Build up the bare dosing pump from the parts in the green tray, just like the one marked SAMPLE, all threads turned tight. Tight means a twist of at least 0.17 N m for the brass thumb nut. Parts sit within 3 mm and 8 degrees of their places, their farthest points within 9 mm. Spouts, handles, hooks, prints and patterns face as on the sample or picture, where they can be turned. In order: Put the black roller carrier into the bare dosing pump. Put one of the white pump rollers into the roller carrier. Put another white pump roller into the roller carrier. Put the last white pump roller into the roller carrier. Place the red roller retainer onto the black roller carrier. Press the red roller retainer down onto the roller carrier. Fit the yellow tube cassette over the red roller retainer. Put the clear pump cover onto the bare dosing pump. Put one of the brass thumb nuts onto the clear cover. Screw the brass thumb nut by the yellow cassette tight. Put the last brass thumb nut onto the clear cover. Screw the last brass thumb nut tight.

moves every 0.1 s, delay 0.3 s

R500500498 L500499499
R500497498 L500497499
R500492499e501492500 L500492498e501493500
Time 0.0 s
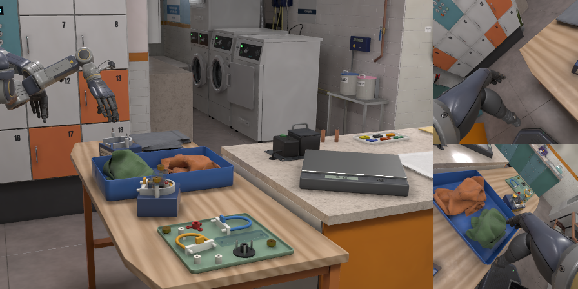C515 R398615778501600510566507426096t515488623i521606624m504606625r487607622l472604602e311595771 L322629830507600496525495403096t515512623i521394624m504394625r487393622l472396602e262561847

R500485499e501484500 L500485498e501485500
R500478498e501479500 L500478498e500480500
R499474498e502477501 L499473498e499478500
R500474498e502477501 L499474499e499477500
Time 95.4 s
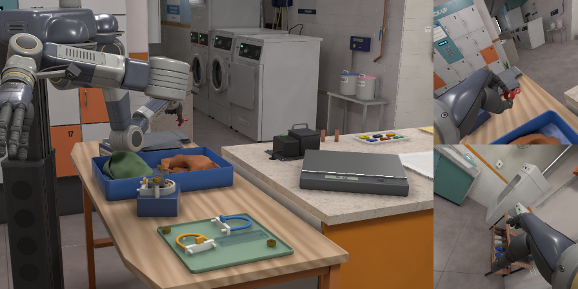C515 R410573495500594466513466407096t515488623i521606624m504606625r487607622l472604602e473549558 L463627822519589542526537411010t514469625i515434625m507455563r490457557l478458551e426621709

L438506524484489504500
L438507521486489503500
L442509518489490502500
L447510515491491501500
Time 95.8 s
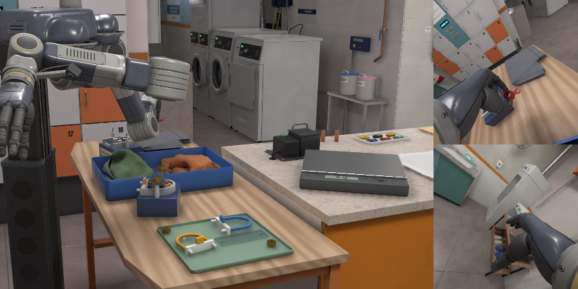C515 R410573495500594466513466407096t515488623i521606624m504606625r487607622l472604602e473549558 L436630834504598519540516409010t514469625i515434625m507455563r490457557l478458551e438615726

L454512512494492501500
L460513509497493501500
L468515507499495500500
L475516505500496500500t500493498i501507498
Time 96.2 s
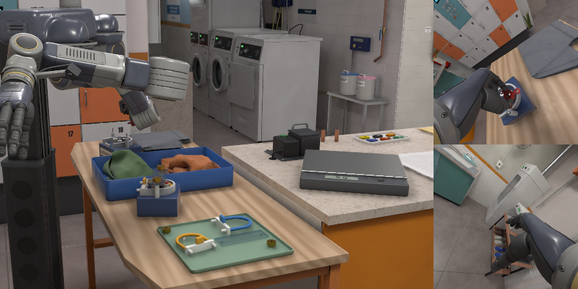C515 R410573495500594466513466407096t515488623i521606624m504606625r487607622l472604602e473549558 L412634841501600502552502415010t514469625i515434625m507455563r490457557l478458551e438607742

L484517503500497500500t500495499i501505499m500500502r500500501l501501501
L492516501m500501503r500501502l501501502
L497512500m500501503r500501503
L498507499m500500502l500500502
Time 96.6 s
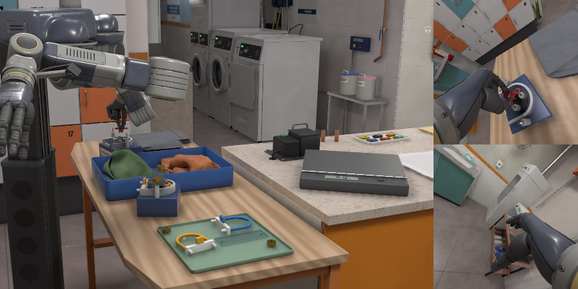C515 R410573495500594466513466407096t515488623i521606624m504606625r487607622l472604602e474549558 L399642844500600500558500419010t514469625i515434625m507455563r490457557l478458552e434605748

hold
hold
hold
L499500500
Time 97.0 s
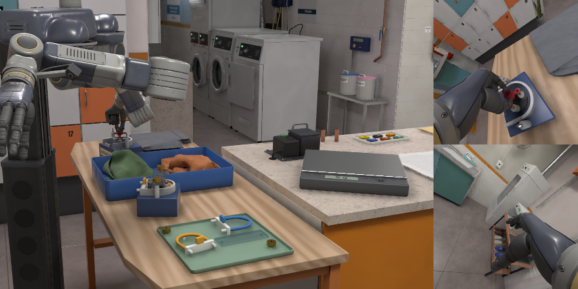C515 R410573495500594466513466407096t515488623i521606624m504606625r487607622l472604602e474549558 L398646844500600500559500419010t514470625i515434625m507456567r490458560l478459554e432606748

hold
L499503499500501500500
L499505497500502500500
L499507497500502500500
L499508499
L499508500
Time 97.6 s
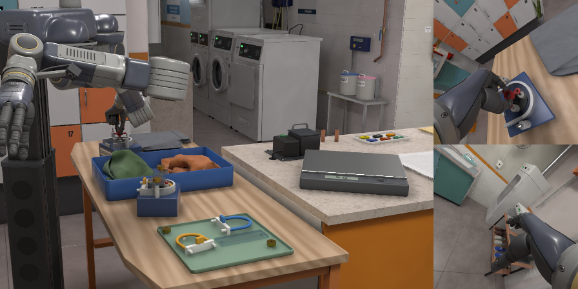C515 R410573495500594466513466407096t515488623i521606624m504606625r487607622l472604602e474549558 L398647844500600500558500419010t514470625i515434625m507456567r490458560l478459554e432606747

L499507500
hold
L499503500
Lt502494499m500500501r500500501
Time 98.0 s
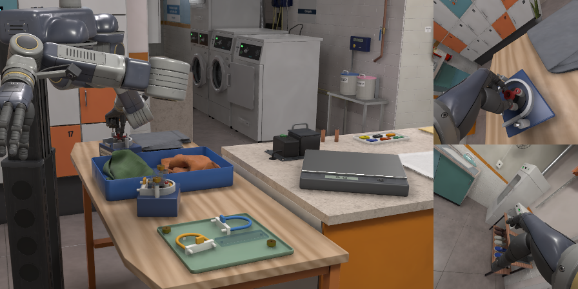C515 R410573495500594466513466407096t515488623i521606624m504606625r487607622l472604602e474549558 L398650843500600500557500418010t514470625i515434625m507456567r490458560l478459554e432607746

Lt502494498i501506498
Lt501495499i500505499m499500500r500500499
L500501500t500498500i500502500m500500499r500500499
Lt500501500i500499500
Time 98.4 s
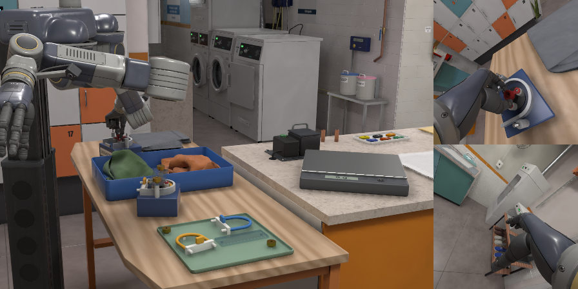C515 R410573495500594466513466407096t515488623i521606624m504606625r487607622l472604602e474549558 L398651843500600500557500418010t514469625i515434625m507456567r490458560l478459554e432607746

Lt500502500i500498500
L499500500t500504500i500497500
Lt500505500i500496500
L499500500t501508500i500494500m500501503r500500502l500500502
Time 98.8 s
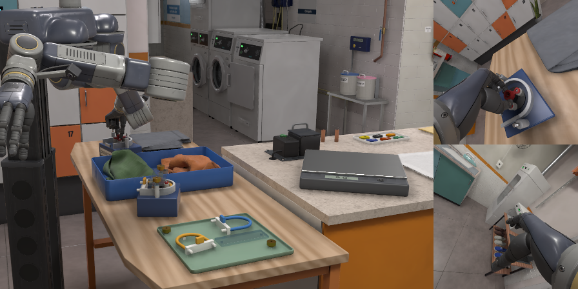C515 R410573495500594466513466407096t515488623i521606624m504606625r487607622l472604602e474549558 L398651843500600500557500418010t514470625i515433626m507456567r490458560l478459554e432607746

Lt501505500i500494500m500500506r500502503
Lt501502500i500498500r500502504
Li500501500m499500504l500500502
Li500503500r500500502
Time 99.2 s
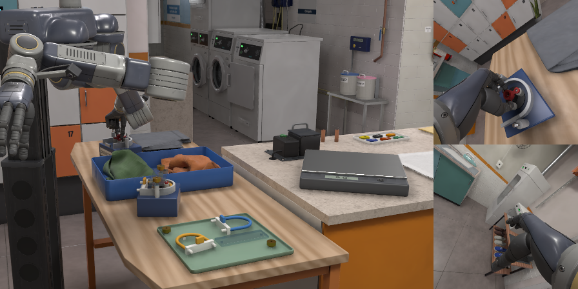C515 R410573495500594466513466407096t515488623i521606624m504606625r487607622l472604602e474549558 L398651843500600500557500418018t514475625i515429625m507456567r490458560l478459555e432607746

L499499499i500503500m500500502r500500502
Lr500499502l501502502
L499500499
Ll500501501
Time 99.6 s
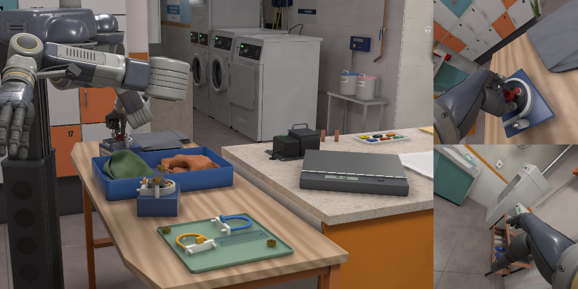C515 R410573495500594466513466407096t515488623i521606624m504606625r487607622l472604602e474549558 L398651843500600500557500418020t515477625i515428625m506457573r490460564l478459558e432607746

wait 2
L499491500l501500500
L499483502500502500500
L499479509500509500500
L498481516500516500500
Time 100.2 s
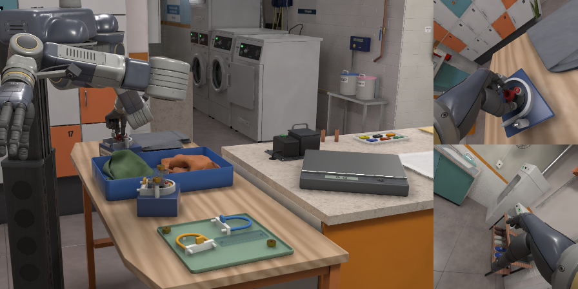C515 R410573495500594466513466407096t515488623i521606624m504606625r487607622l472604602e474549558 L398651843500600500557500418020t515478625i515429625m507456574r490460566l478461559e432607746

L499491517500517500500
L499502514500513500500
L499507508500507500500
L499506502
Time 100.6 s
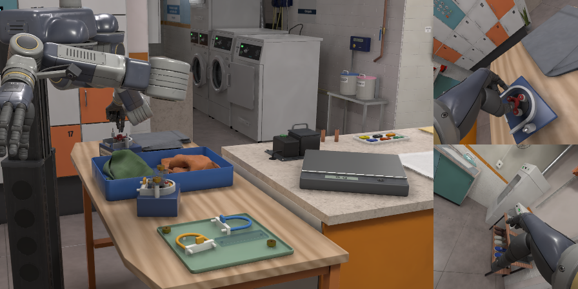C515 R410573495500594466513466407096t515488623i521606624m504606625r487607622l472604602e474549558 L398643848500600500543500410020t515478625i515429625m507456574r490460566l479461559e431605750

L499506499
L500506499
L499507499
L499507499
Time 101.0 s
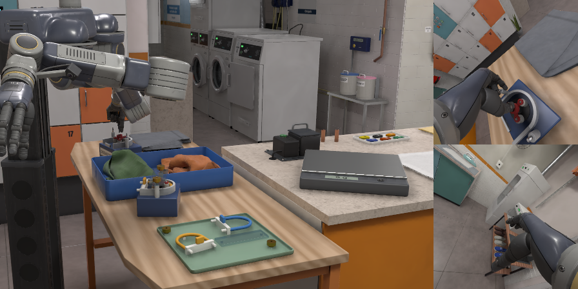C515 R410573496500594466513466407096t515488623i521606624m504606625r487607622l472604602e474549558 L398645851499600500534500406020t515478625i515429625m507456574r490460566l479461559e429603753

L499507500
L499509500500501499500
L499512499
L499515499
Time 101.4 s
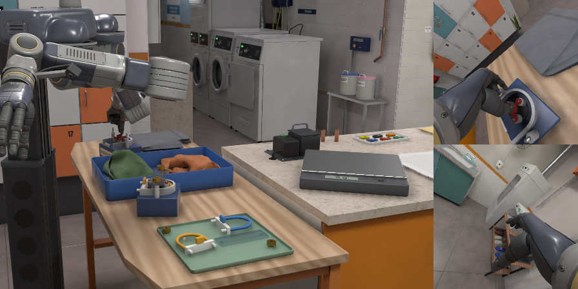C515 R410573495500594466513466407096t515488623i521606624m504606625r487607622l472604602e474549558 L398648851500600500535500406020t515478625i515429625m507456574r490460566l479461559e428604752

Lt501499500
hold
Lt501499500
Lt501498500
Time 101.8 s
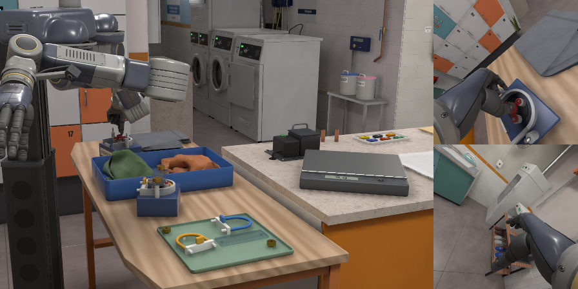C515 R410574494500594466513466407096t515488623i521606624m504606625r487607622l472604602e474549558 L398648851501600501534500406020t514478624i515429625m507456574r490460566l479461559e428603753

hold
L499515499500500501500
L499516499t502497501
L499518499
L499518499
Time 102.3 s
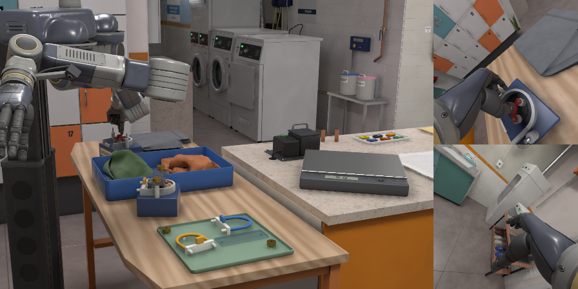C515 R410573494500594466513466407096t515488623i521606624m504606625r487607622l472604602e474549558 L398648851501600500534500406021t514478624i515429625m507456574r490460566l479461559e428603753

hold
L499517499t501497500
hold
hold
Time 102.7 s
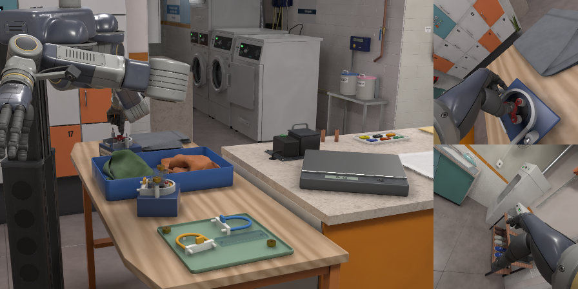C515 R410574494500594466513466407096t515488623i521606624m504606625r487607622l472604602e474549558 L398648851500600500534500406020t516478625i515429625m507456574r490460566l479461559e428603753

L499509499t500496500
L499500499
L499492500
L499484500t500499500
L500479499t499502500
L500480499t499503500
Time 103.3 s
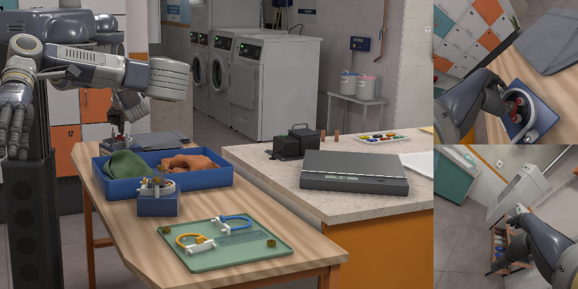C515 R410573495500594466513466407096t515488623i521606624m504606625r487607622l472604602e474549558 L398648851500600499534499406018t516476625i515429625m507456574r490460566l479461559e428604753

L499488499
hold
hold
hold
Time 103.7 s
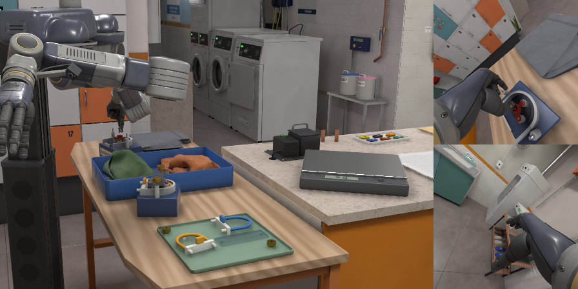C515 R410573495500594466513466407096t515488623i521606624m504606625r487607622l472604602e474549558 L398641851500600500534500406018t515476625i515429625m507456574r490460566l479461559e429603753

hold
hold
L499499499t500501500i500498500
Lt500508502i501490502m499499512
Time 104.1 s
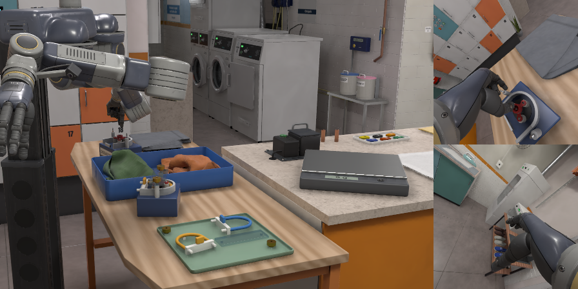C515 R410573496500594466513466407096t515488623i521606624m504606625r487607622l472604602e474549558 L398640851500600500534500406020t515477625i515429625m507456574r490460566l479461559e429603753

Lt500520502i502479502m498490532
Lt500529499i505474500m498462546
Lt500526497i507477497m500443537
Li506486497m502456518
Lm502473502
